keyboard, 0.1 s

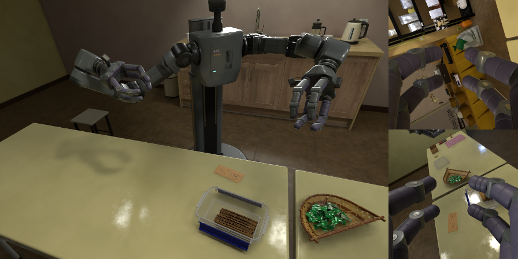R -210 318 766, 85 30 -42, -52 38 -77, 42, tips 22 -31 176, 22 30 176, -22 30 176, -22 -30 176. L 282 323 509, -52 44 -73, 46 87 19, 28, tips 22 24 176, 22 -23 176, -22 -23 176, -22 23 176. Camera 799, -3 55 83, 100 5 0

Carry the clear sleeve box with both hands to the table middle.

R> d11 r3 s7 i3 j1
